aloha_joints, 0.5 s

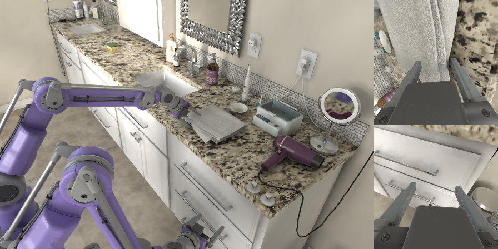R joints 27 28 159 69 48 -79, 464 -274 795, 85 31 -42, 34 -94 0, 80. L joints -4 29 98 -3 40 -86, 701 137 917, 64 -1 -77, -77 2 -64, 60. Torso joints 233. Camera 58 -675 1618, 49 66 -58, 81 -59 1
[-0.063, 0.508, 1.704, -0.055, 0.702, -1.505, 0.75, 0.476, 0.487, 2.774, 1.200, 0.840, -1.376, 1.00, 0.233]

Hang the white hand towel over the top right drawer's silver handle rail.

[-0.062, 0.507, 1.645, -0.054, 0.700, -1.507, 0.75, 0.476, 0.487, 2.774, 1.200, 0.840, -1.376, 1.00, 0.233]
